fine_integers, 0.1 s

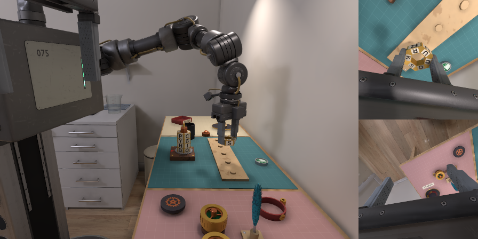R 421 -318 1125, 0 0 -100, 0 100 0, 110. L 606 150 896, 0 0 -100, 67 74 0, 47. Base. Camera 609 -506 1138, -24 93 -27, 97 25 1
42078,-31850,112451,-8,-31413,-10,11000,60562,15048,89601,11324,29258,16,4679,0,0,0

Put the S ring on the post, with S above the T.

42057,-31847,112479,-10,-31421,-7,11000,58702,15425,93185,16859,26556,46,3579,-21,0,-4
